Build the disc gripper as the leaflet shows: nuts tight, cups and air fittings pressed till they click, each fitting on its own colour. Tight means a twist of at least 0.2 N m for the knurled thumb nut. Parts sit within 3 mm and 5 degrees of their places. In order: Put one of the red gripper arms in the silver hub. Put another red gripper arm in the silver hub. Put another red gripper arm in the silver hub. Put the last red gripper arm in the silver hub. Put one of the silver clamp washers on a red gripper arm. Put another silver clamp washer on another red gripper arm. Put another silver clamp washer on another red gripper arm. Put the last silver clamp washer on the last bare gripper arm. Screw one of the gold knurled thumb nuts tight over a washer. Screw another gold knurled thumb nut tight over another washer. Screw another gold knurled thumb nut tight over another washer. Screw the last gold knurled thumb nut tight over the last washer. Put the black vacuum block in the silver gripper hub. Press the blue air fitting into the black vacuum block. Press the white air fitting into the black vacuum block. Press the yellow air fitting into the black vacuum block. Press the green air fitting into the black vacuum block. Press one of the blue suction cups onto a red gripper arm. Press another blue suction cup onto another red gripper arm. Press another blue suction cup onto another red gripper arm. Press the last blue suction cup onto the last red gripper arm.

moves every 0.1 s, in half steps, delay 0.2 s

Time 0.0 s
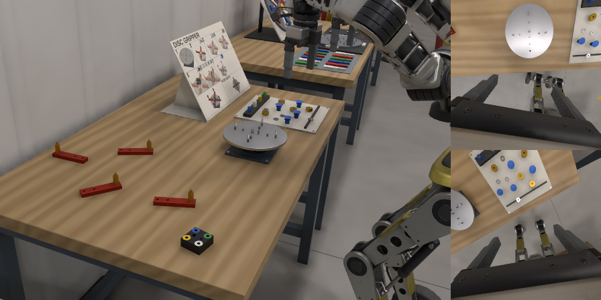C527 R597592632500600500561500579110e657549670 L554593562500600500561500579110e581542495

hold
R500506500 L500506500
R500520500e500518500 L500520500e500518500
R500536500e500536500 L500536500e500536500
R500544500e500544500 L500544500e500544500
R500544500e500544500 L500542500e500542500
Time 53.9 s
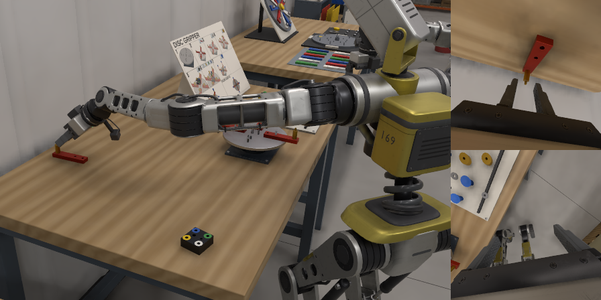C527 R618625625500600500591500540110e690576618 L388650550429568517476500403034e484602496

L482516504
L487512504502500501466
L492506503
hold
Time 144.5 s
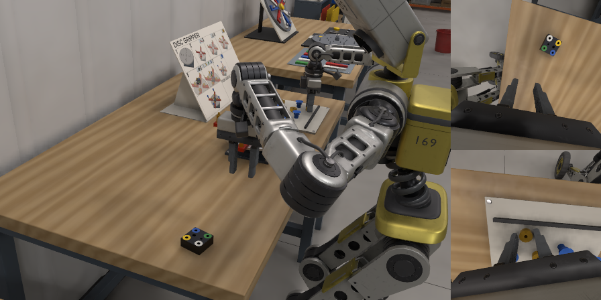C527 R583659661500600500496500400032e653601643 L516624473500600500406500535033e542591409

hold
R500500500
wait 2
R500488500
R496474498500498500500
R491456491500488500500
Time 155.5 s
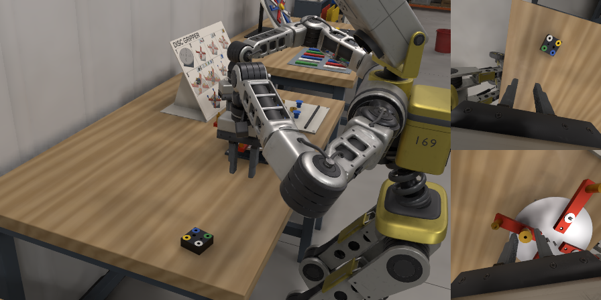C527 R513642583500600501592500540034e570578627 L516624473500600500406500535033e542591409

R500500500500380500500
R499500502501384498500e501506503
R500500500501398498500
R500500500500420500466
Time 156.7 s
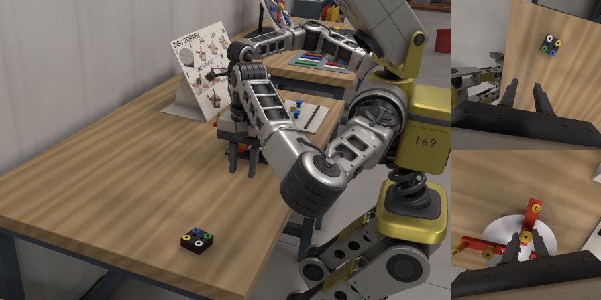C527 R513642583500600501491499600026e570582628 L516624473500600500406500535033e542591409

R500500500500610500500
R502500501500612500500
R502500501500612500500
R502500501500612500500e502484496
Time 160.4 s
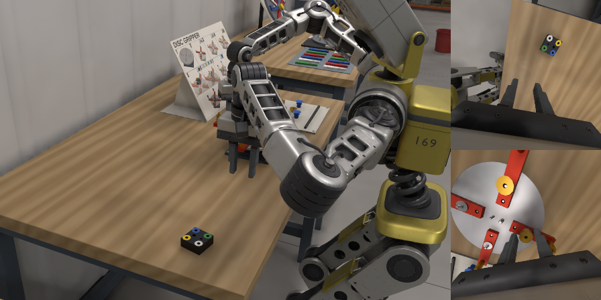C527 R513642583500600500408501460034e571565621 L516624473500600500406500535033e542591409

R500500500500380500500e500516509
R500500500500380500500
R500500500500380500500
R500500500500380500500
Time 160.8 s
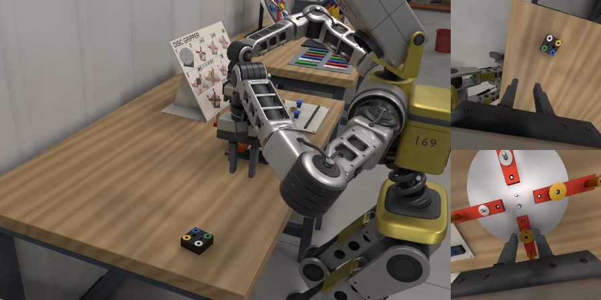C527 R513642583500600500474500403034e571570624 L516624473500600500406500535033e542591409

R500502500500380500500e498512504
R500500500500380500500
R498500499500380500500
R500500500501382498500
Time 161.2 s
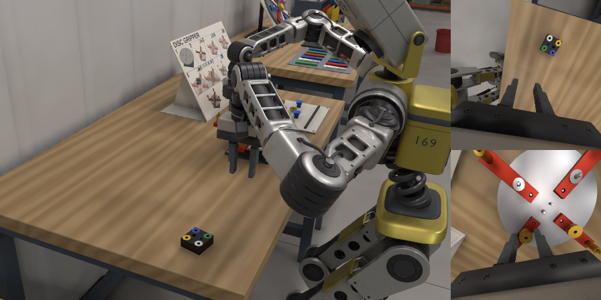C527 R514642583500600501560501420034e570573625 L516624473500600500406500535033e542591409

R500500500501382498500
R500500500500380500500e500512504
R500500500498380499500
R500500500498380499500
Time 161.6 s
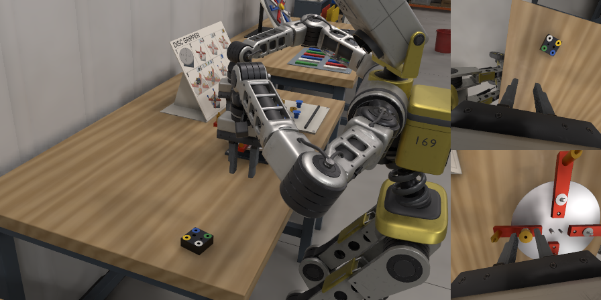C527 R513642583500600501600500496034e570577626 L516624473500600500406500535033e542591409

R500500500500380500500e499508502
R500500500500380500500
R500500500500380500500
R500502500501384498500
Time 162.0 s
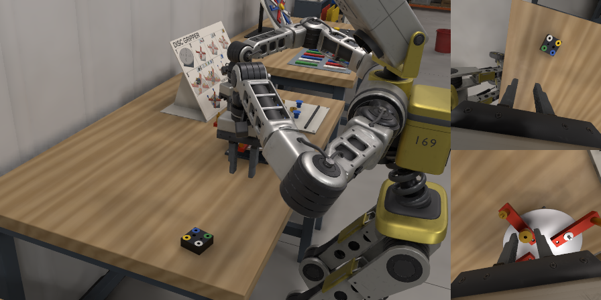C527 R513642583500600500565500576034e570579627 L516624473500600500406500535033e542591409

R500500500501398498500
R500500500500420500466e500500500
R500500500500454500500
hold
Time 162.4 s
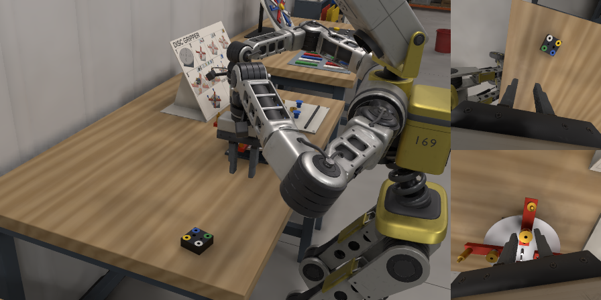C527 R513642583500600500491500600034e570582628 L516624473500600500406500535033e542591409

R500500500500498500500
R500500500500504500500
R500500500500526500500
R500500500500552500500
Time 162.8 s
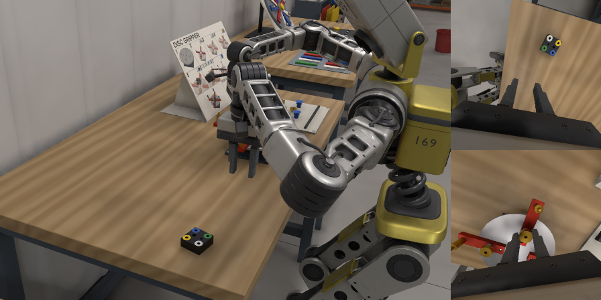C527 R513642583500600500478500598026e570582628 L516624473500600500406500535033e542591409

R500500500500580500500
R500500500502602501500
R500500500502612501500
R500500500502612501500e502484496
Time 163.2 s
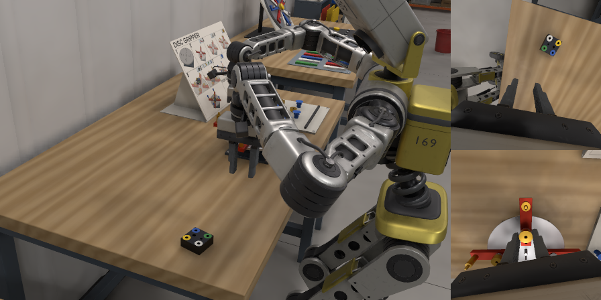C527 R513642583500600500524500597026e570581627 L516624473500600500406500535033e542591409

R500500500500612500500
R500500500500612500500
R500500500502612501500
R500500500502612501500e502484496
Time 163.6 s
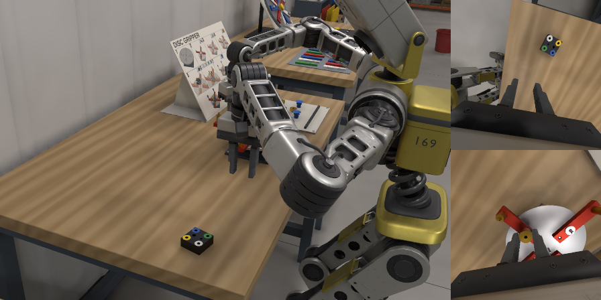C527 R513642583500600500588500547026e570579627 L516624473500600500406500535033e541591409

R500500500500612500500
R500500500500612500500
R502500501500612500500
R502500501502612501500e503482495
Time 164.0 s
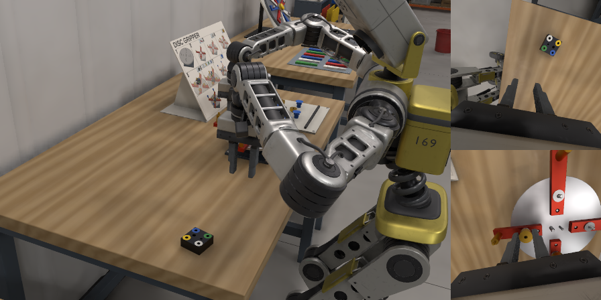C527 R513642583500600500594500466026e570576626 L516624473500600500406500535033e541591409

R502500501502612501500
R502500501502612501500
R502500501502612501500
R502500501502612501500e502478492
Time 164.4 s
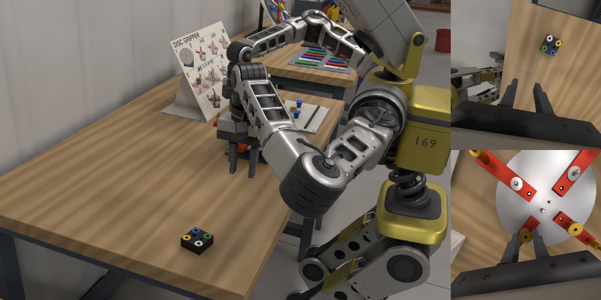C527 R513642583500600500538500407026e570573625 L516624473500600500406500535033e541591409

R502500501502612501500
R502500501500614500500
R502500501500612500500
R500500500500612500500
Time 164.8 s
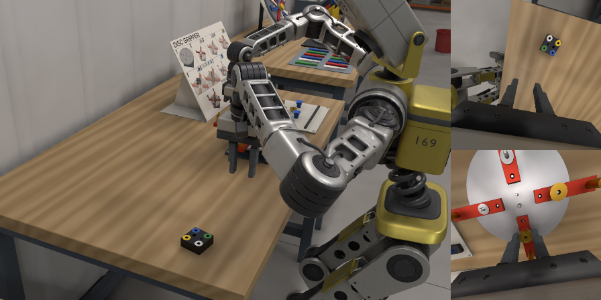C527 R513642583500600500456500410026e570570624 L516624473500600500406500535033e541591409

R500500500500612500500e500476487
R500500500500612500500
R500500500500612500500
R500500500500610500500
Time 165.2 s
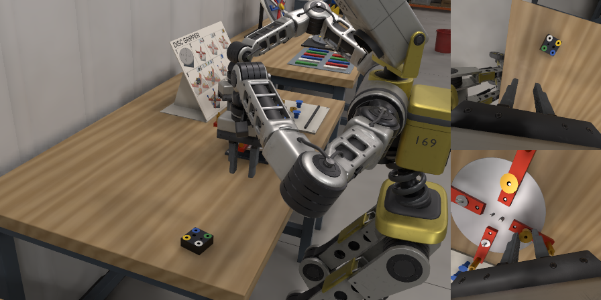C527 R513642583500600500404500473026e571566622 L516624473500600500406500535033e542591409

R500500500500592500500
R500500500500568500510
R500500500500538500508
hold
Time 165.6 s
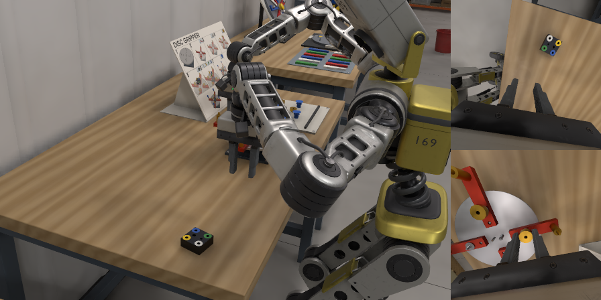C527 R513642583500600500410500544026e571562619 L516624473500600500406500535033e542591409

hold
hold
hold
R500500500500468500500
R500500500500434500500
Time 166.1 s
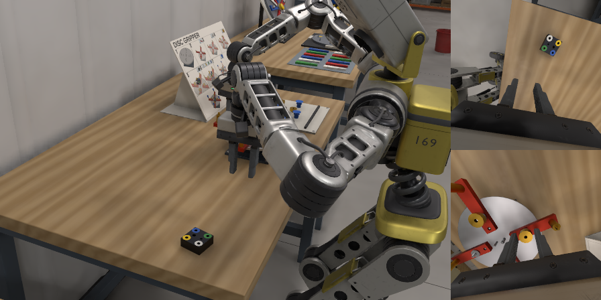C527 R513642583500600500416500554034e571561618 L516624473500600500406500535033e542591409

R500500500500408500500
R500500500500390500500
R500500500500382500500e499518511
R500500500500380500500
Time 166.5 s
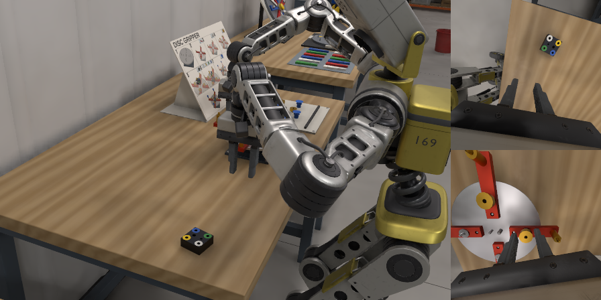C527 R513642583500600500400500504034e571564620 L516624473500600500406500535033e542591409

R500500500500380500500
R500500500500380500500
R500500500500380500500
R500500500500380500500e499514506
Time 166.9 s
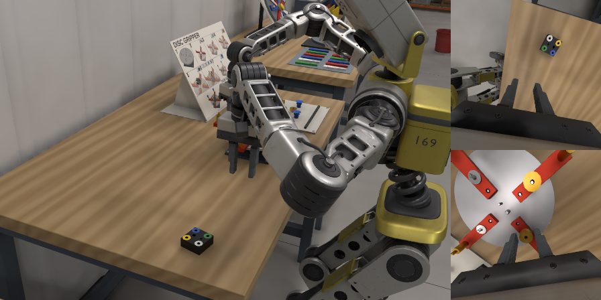C527 R513642583500600500435500424034e570568623 L516624473500600500406500535033e542591409

R500500500500380500500
R500502500500380500500
R500502500500380500500
R500500500500380500500
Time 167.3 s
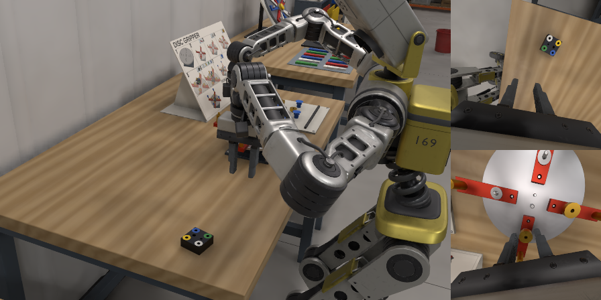C527 R513642583500600500519500402034e570572625 L516624473500600500406500535033e542591409

R500498500500380500500e499508502
R500500500501380498500
R500500500500380500500
R500502500500382500500
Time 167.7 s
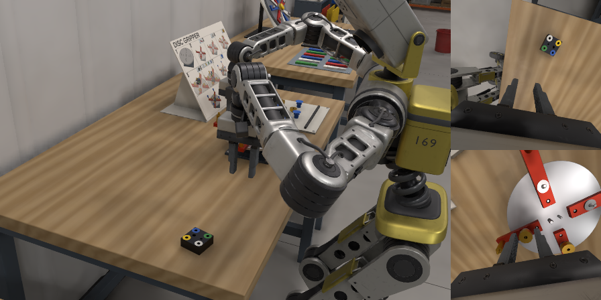C527 R513642583500600500589500454034e570575626 L516624473500600500406500535033e542591409

R502500501500382500500
R500500500501380498500e499508502
R500500500501380498500
R500500500500380500500
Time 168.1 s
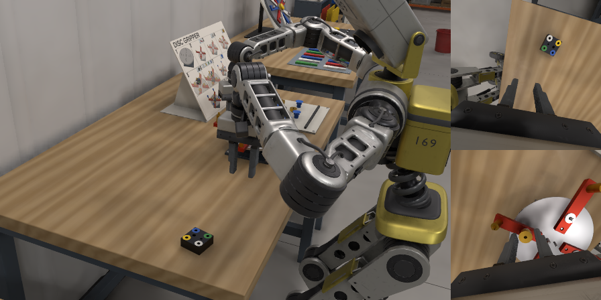C527 R513642583500600500592500540034e570579627 L516624473500600500406500535033e541591409

R500500500500380500500
R500500500501382498500
R500500500501398498500e498504499
R498500499500420500466
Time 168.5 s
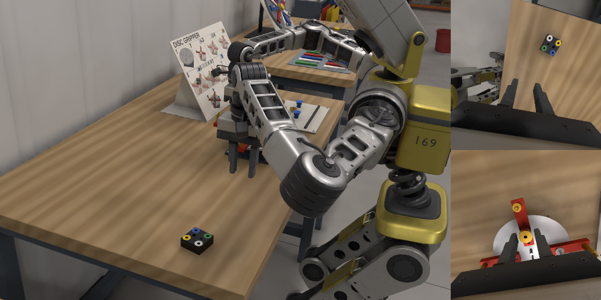C527 R513642583500600501526500596034e570581628 L516624473500600500406500535033e542591409

R500500500500454500500
hold
hold
R500500500500506500500
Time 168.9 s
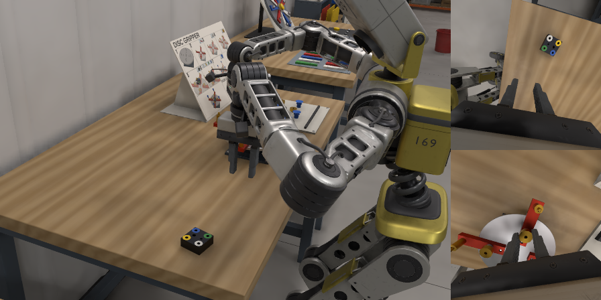C527 R513642583500600501478499598026e570582628 L516624473500600500406500535033e542591409

R500500500500526500500
R500500500500552500500
R500500500500580500500
R500500500500602500500e501490498
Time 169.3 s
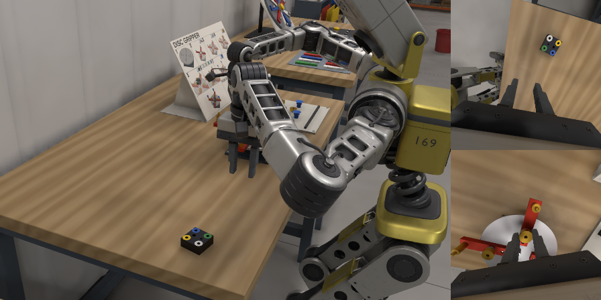C527 R513642583500600501491499600026e570582628 L516624473500600500406500535033e542591409

R500500500500610500500
R500500500499612502500
R500500500499612502500e503486499
R500500500500612500500
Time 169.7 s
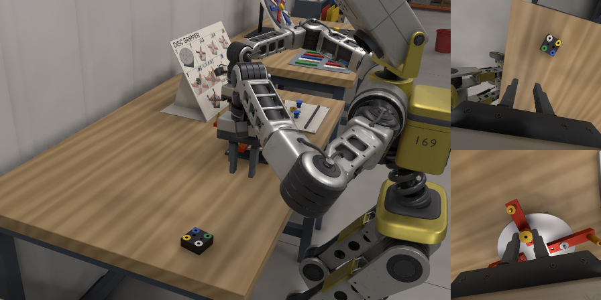C527 R513642583500600501561499579026e570581627 L516624473500600500406500535033e542591409

R500500500500612500500
R500500500500612500500
R500500500500612500500e502486496
R502500501500612500500
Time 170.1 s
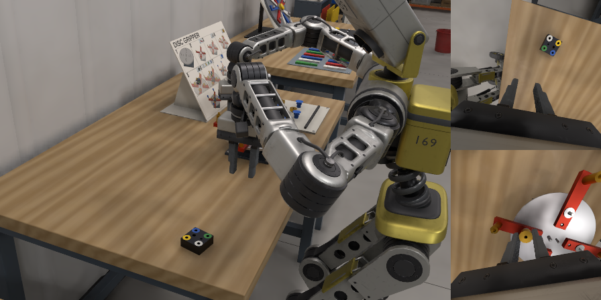C527 R513642583500600500600500507026e570578627 L516624473500600500406500535033e542591409

R502500501502612501500
R502500501502612501500
R502500501502612501500e501482494
R502500501500614500500
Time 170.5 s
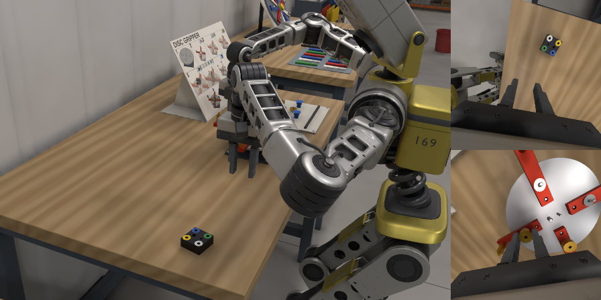C527 R513642583500600500572500431026e570576626 L516624473500600500406500535033e542591409

R502500501500614500500
R502500501502612501500
R502500501502612501500e501478489
R502500501500612500500
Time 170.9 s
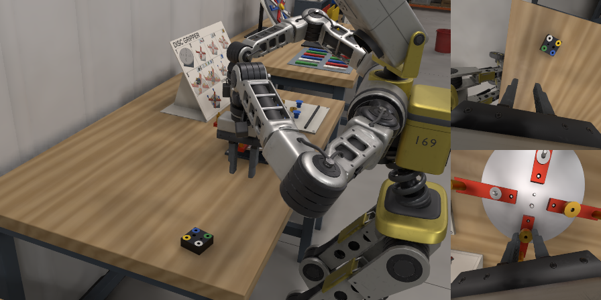C527 R513642583500600500496500400026e570573625 L516624473500600500406500535033e542591409

R502500501500612500500
R502500501500612500500
R500500500500612500500
R500500500500612500500e498478486
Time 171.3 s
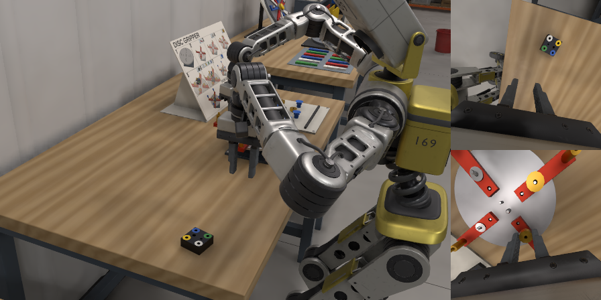C527 R513642583500600500423500436026e571569623 L516624473500600500406500535033e541591409

R500500500500612500500
R500500500500608500500
R500500500500592500500
R500500500500568500510
